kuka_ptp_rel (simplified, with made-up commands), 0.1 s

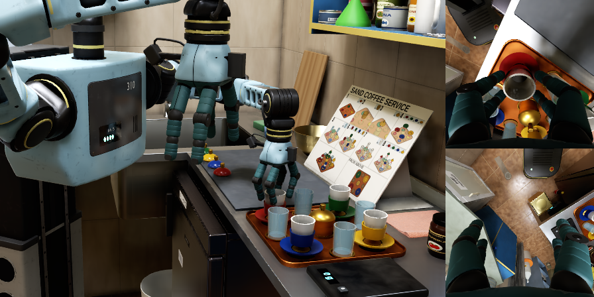R joints 149 52 -123 99 125 -102 -50, 423 -266 334, 0 0 -100, 0 100 0, 112, tips 19 -66 131, 19 66 131, -19 66 131, -19 -66 131. L joints 61 71 -64 126 -99 94 121, 386 262 76, 0 0 -100, 37 93 0, 45, tips 19 31 131, 19 -31 131, -19 -30 131, -19 30 131. Torso joints 734. Base. Camera 709 -939 526, -35 90 -27, 93 37 3

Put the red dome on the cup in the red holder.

L: PTP_REL {A1 0.22, A2 -0.01, A3 0.18, A4 0.10, A5 0.28, A6 0.30, A7 0.10}
L: GRIP(46.2)
